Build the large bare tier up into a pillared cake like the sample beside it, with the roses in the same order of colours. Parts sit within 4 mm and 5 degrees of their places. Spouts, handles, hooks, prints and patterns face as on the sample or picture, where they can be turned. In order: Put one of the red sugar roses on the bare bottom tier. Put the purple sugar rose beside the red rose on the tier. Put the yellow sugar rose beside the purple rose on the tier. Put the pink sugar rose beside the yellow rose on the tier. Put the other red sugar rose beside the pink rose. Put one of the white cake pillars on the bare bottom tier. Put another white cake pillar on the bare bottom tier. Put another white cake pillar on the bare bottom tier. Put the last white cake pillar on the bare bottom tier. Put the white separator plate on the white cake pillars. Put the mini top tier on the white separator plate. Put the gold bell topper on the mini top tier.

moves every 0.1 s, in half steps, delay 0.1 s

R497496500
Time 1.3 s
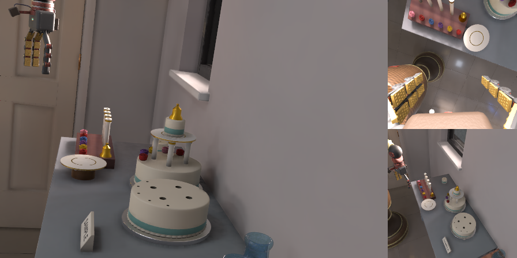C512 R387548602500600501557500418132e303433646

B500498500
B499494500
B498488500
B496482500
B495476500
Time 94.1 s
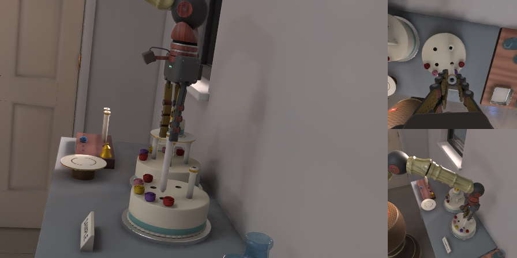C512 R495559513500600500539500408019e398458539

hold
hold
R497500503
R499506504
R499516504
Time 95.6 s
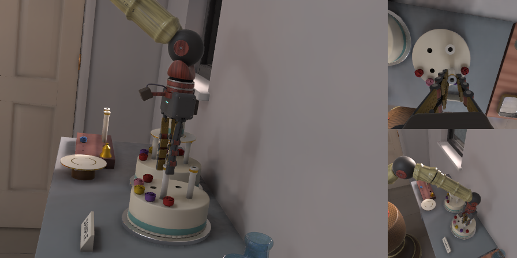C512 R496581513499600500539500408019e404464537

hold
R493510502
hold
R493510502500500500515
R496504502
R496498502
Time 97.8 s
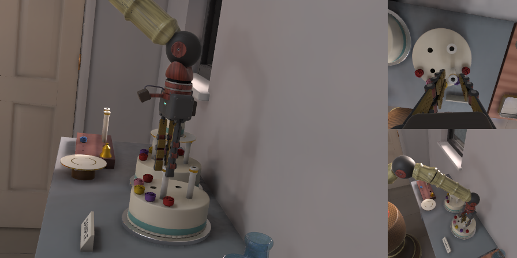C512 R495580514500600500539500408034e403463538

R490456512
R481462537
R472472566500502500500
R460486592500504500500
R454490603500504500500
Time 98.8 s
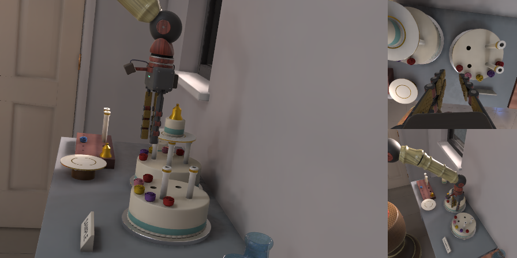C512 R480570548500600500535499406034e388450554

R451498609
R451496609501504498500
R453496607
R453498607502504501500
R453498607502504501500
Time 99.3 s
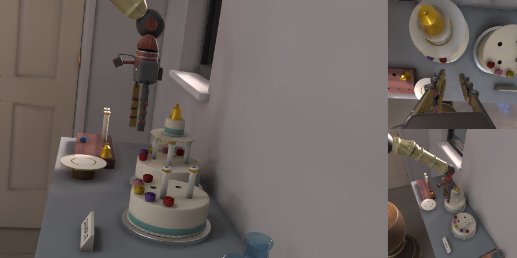C512 R468571576501600499532499405034e379445564

R451498609502504501500
R451496609503504500500
R453496610503504500500
R454498608503504500500
R454498608502504501500
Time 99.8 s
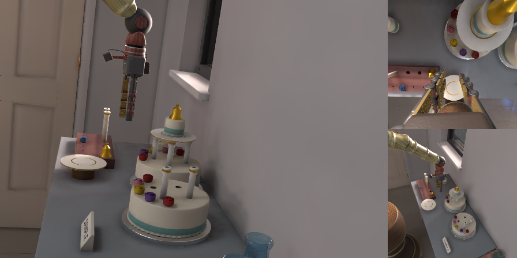C512 R456571604500600499529499404034e373443574

R453496607502504501500
R454496608503504500500
R455498607503504500500
R454498606502504501500
R454498606502504501500
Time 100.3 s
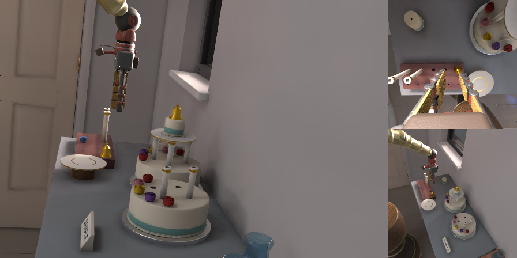C512 R444571632501600499525499403034e369444584

R455498607503504500500
R457502603503504500500
R464508585
R474516564502502501500
R486522535
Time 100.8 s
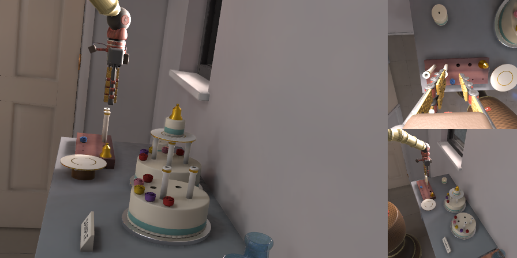C512 R433572659501600498522498402034e368447596

R495522512504502501500
R500512497
hold
R500496497
hold
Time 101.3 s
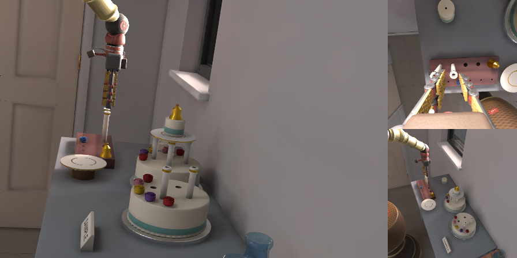C512 R431577663500600500520500402034e369449600

hold
hold
R501496496
R502496494
hold
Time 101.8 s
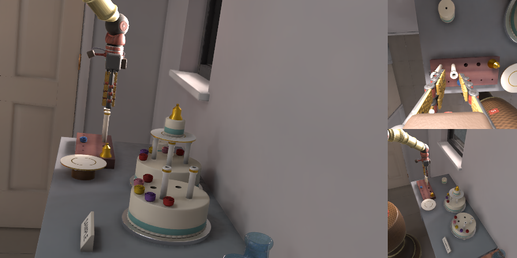C512 R431577664500600500521500402034e369449600

hold
hold
R498500493
R495506490
R495510490
R498514493
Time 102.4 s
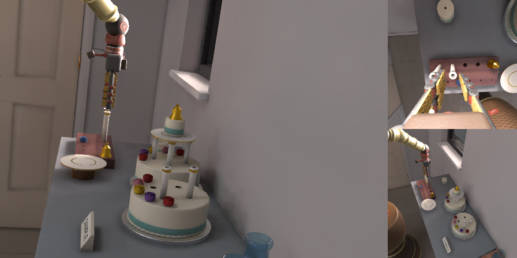C512 R431578663500600500520500402034e369449599

R498522496
R500528497
R500524497
R500516497
R498506496
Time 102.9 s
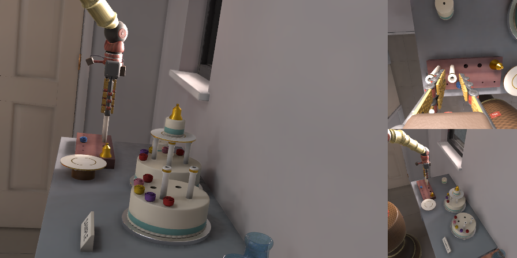C512 R431584662500600500520500402034e371452601

Re511502515
hold
R500498497500500500477
hold
R500494497
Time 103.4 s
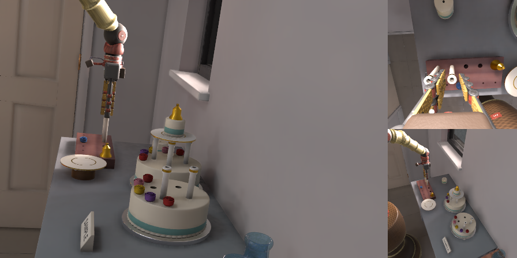C512 R431585662500600500520500402034e372452602

hold
hold
hold
hold
hold
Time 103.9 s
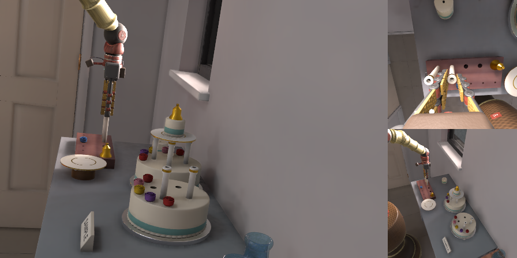C512 R431585662500600500520500402020e372452602

hold
hold
hold
hold
R500484497
R498470496
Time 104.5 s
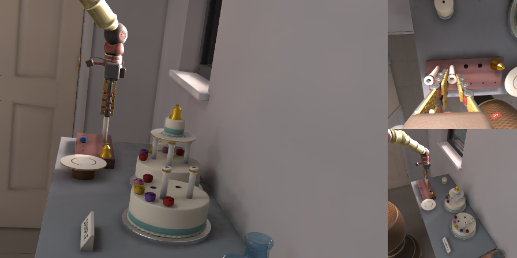C512 R431585662500600500520500402019e372452602

R497450497
R497440495
R502440489
R508450475500498500500
R517456449
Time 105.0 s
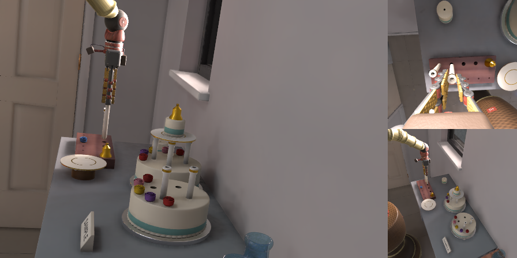C512 R431572661500600500521500402019e368447598

R528458421499496502500
R534460402
R536464397498496499500
R536466394498496499500
R538468395498496499500
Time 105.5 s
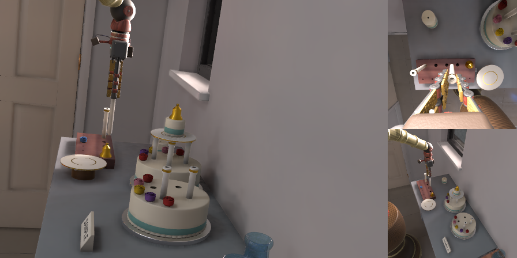C512 R439563640500600501524501403019e365442586

R540470395497496500500
R543474395497496500500
R546474394497496500500
R548476396498496499500
R549476397498494499500
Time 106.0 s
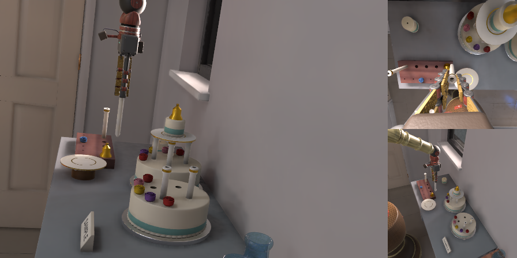C512 R450556614500600500528500404019e364439575

R551480398
R553484398497496500500
R556486401497496500500
R559488401498496499500
R561490402498496499500
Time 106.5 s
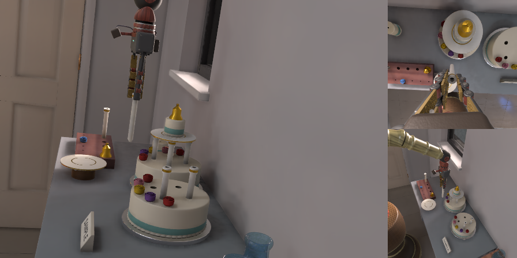C512 R465552588500600500531500405019e370440568

R559492403498496499500
R562494406498496499500
R564496407498496499500
R567498410498494499500
R569500411
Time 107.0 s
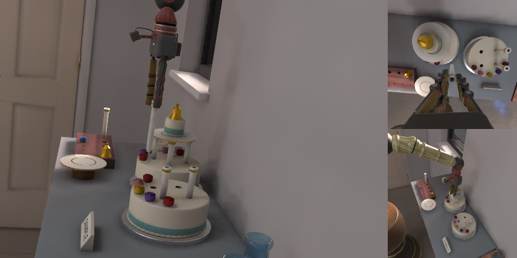C512 R482551563500600501535501406019e381444560

R569502414498496499500
R569506414498496499500
R566510417498496499500
R554514431498496499500
R539520449
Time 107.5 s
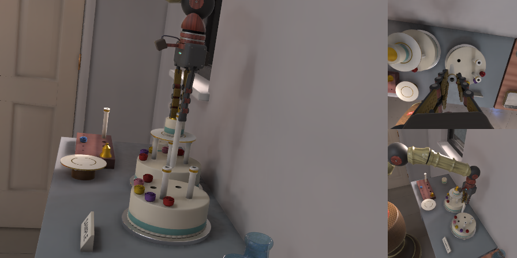C512 R500554541499600501539501408019e397455551

R521522473
R505520491
R496510502
R496500502
hold
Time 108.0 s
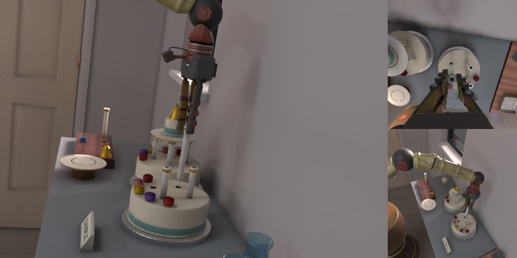C512 R505559536500600500539500408019e403460548

R497498500
hold
hold
R495496503
R493494505
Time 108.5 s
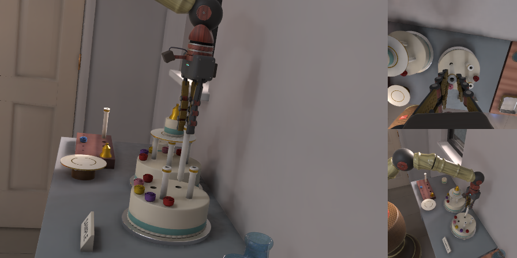C512 R505559536500600500539500408019e403460548

hold
hold
hold
hold
R496506502
R496518502
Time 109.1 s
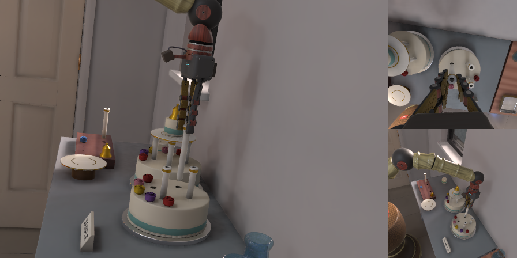C512 R504559536500600500539500408019e403460548

R496532502
R497540500
R497546500
R497546500
R497552500
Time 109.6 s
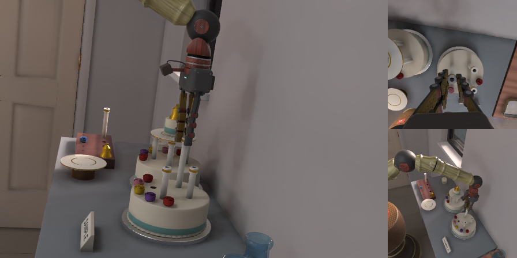C512 R504568536500600500539500408019e405462548

R497558500
R497558500
R494552500
R492540501
R490528502
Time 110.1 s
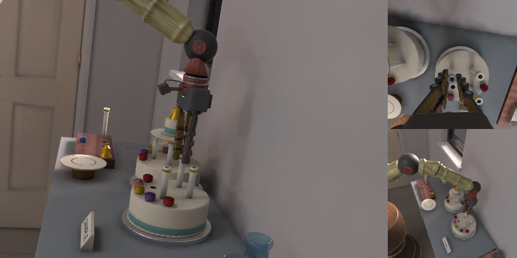C512 R504580536500600500539500408019e409467548

R492516501
R492512501
hold
hold
R494504500502498501515
R496498499
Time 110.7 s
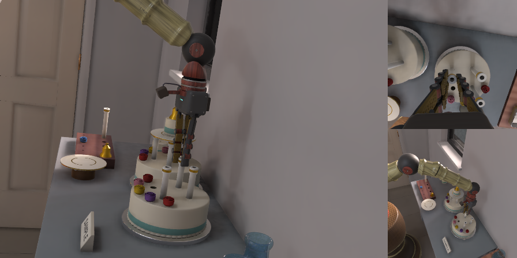C512 R504581536501600500539500408019e409467548

R496496499499500502500
hold
hold
hold
hold
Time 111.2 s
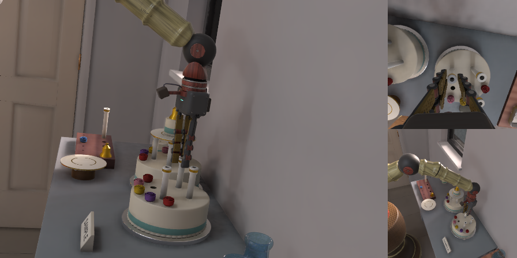C512 R504581536500600500540500408031e409467547

hold
hold
R499484502
R496470502
R495454503
R487452510
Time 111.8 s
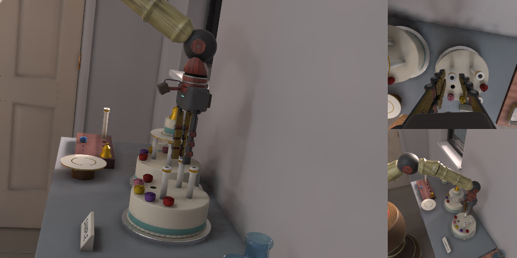C512 R504577536500600500540500408034e408466548

R468460528500502500500
R448474551
R430484572500504500500
R421492582500504500500
R421496588500504500500
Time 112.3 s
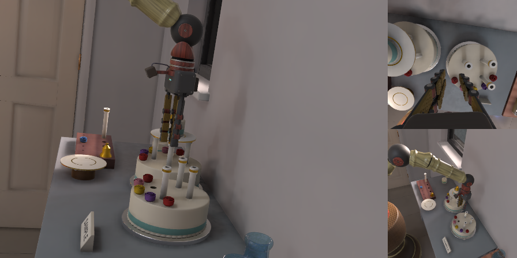C512 R493571548500600500538500407034e398457552

R426500589502504501500
R432498592502504501500
R433498596502504501500
R438496600502504501500
R439498601502504501500
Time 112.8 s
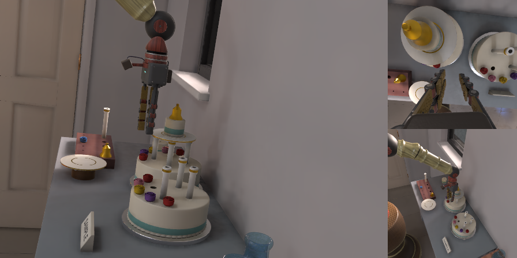C512 R475571572500600499534499406034e385448562

R444498602502504501500
R445498603502504501500
R448496603503504500500
R450498604503504500500
R451496606502504501500
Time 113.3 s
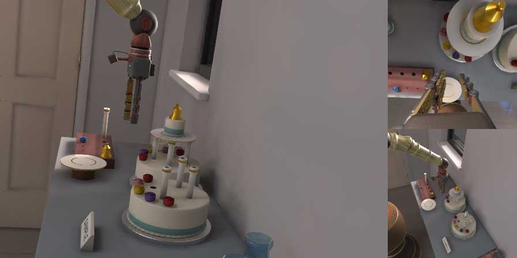C512 R461571598501600499531499405034e376445571

R453498607502504501500
R455498607502504501500
R455498607503504500500
R455496607503504500500
R455496607502504501500
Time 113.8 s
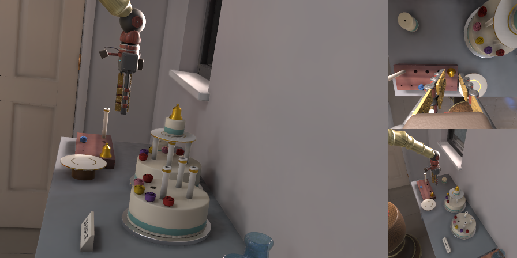C512 R449571626500600499527499404034e371444581

R455498607502504501500
R457498605503504500500
R457498605503504500500
R457498605502504501500
R458498604502504501500
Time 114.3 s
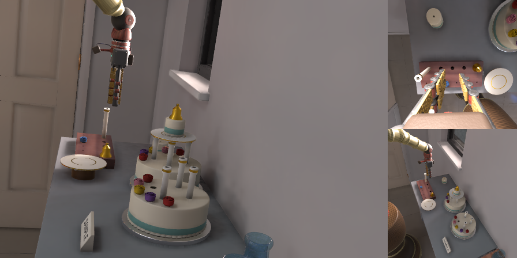C512 R437571654500600499524499403034e369447593

R459502599503504500500
R465510583
R473516562503502500500
R485522532
R495520509
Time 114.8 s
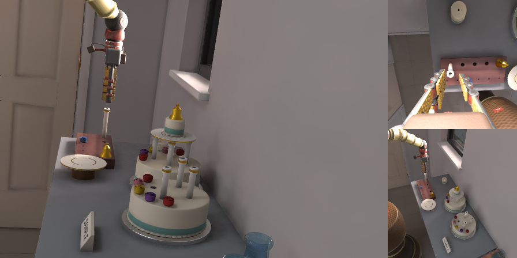C512 R428574676501600499521499402034e368451605

R500514497
R501502496
hold
hold
hold
R501496496
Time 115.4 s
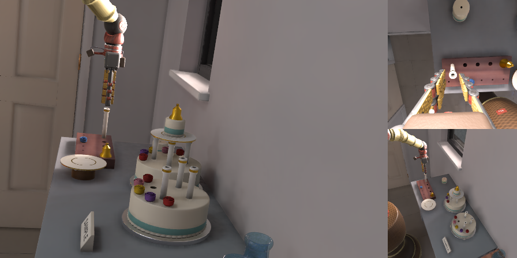C512 R428577676500600500521500402034e369453607

R502496494
R504496493
hold
hold
hold
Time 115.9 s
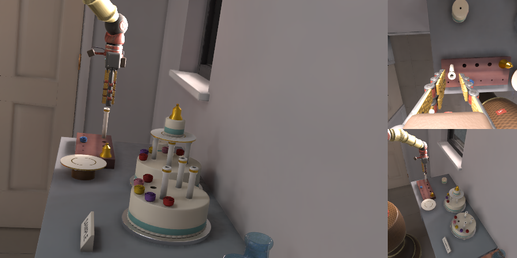C512 R428577676500600500521500402034e369453606

R494500498
R494506498
R495510496
R498514496
R500520497
R500524497
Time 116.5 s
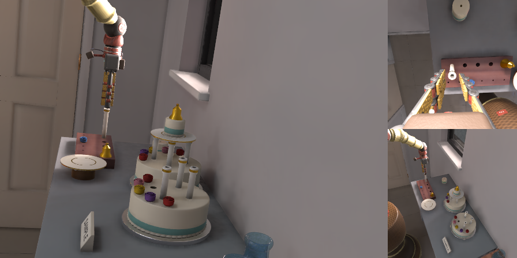C512 R428580676500600500521500402034e370453607

R500522497
R498516496
R498508496
hold
hold
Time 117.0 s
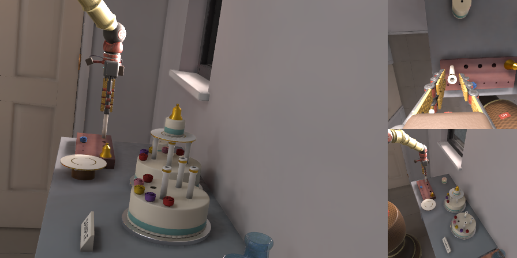C512 R428585676500600500521500402034e371456609

R500496497500500500477
hold
hold
hold
hold
hold
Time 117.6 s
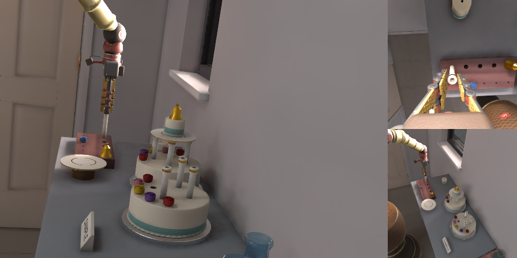C512 R428585676500600499521499402021e371456609

hold
hold
hold
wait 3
R498482496
R498468496
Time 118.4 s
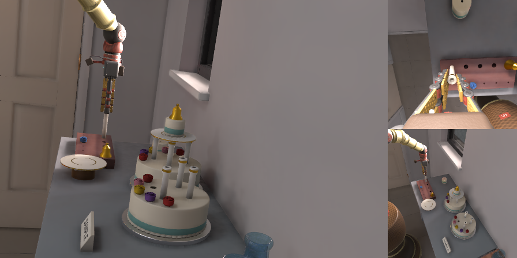C512 R428585676500600499521499402019e371456609

R500448497
R498438496
R503430487
R509434474
R521442445500498500500
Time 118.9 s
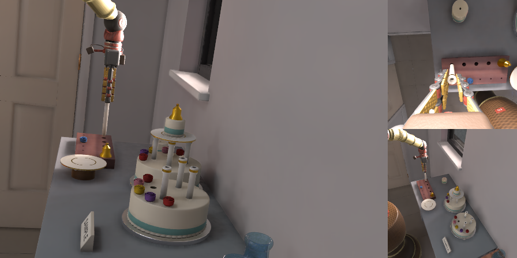C512 R428573675501600500521500402019e368451604

R531454418499496502500
R539466399499496502500
R540474395500496500500
R540482395500496500500
R540484395
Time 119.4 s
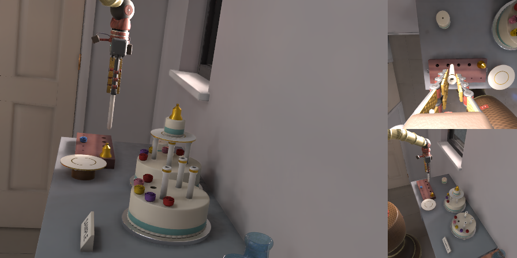C512 R436563655500600500524500403019e366444592

R540486395497496500500
R542486393
R542486393498496499500
R540486392498496499500
R540488392498496499500
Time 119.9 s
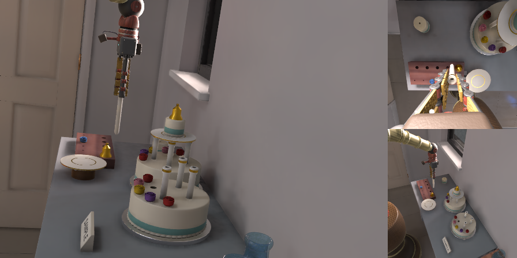C512 R447559629500600501527501404019e366441580

R542486393497496500500
R542486393497496500500
R542486396497496500500
R540486395498496499500
R540486395498496499500
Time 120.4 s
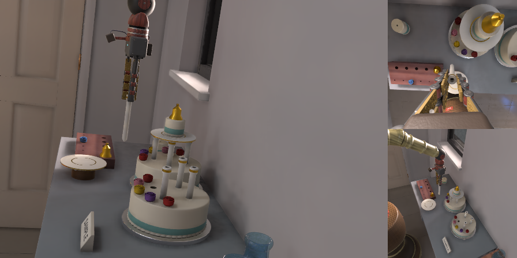C512 R458556601499600500531500405019e368441571

R540486395500496500500
R540486395
R542484396498496499500
R539486396
R539484396498496499500
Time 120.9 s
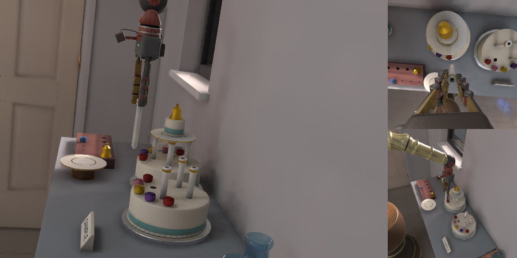C512 R470554574499600501534501406019e374442563

R539486396497496500500
R541486398497496500500
R538490398498496499500
R538494398498496499500
R537502402498496499500
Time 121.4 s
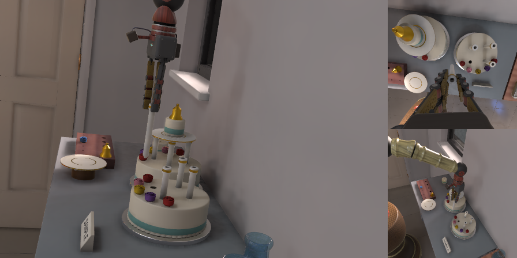C512 R481551547499600501537501407019e382445554

R529520420
R520534443498498499500
R509534471
R501526493
R497514503
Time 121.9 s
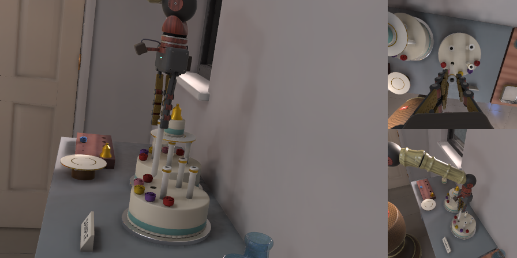C512 R488557529499600501539501408019e391451546

hold
R497496500
hold
hold
hold
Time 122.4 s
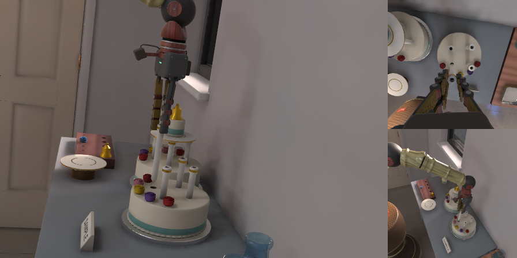C512 R488559529500600500539500408019e391452546

R495496503
R493496505
hold
hold
hold
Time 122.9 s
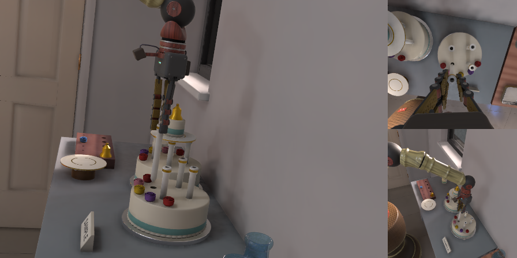C512 R488559529500600500539500408019e391452546

R500500500
R500506500
R500514500
R497524500
R496536499
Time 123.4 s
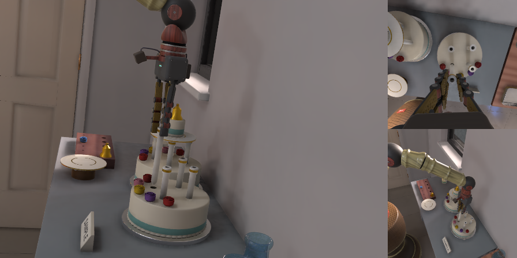C512 R489562529500600500539500408019e392452546

R496548499
R497552500
R496558502
R497560500
R496558502
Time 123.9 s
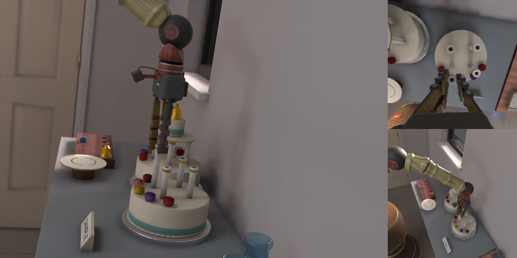C512 R489574529500600500539500408019e396456545

R493548502
R492534503
hold
R493510502
hold
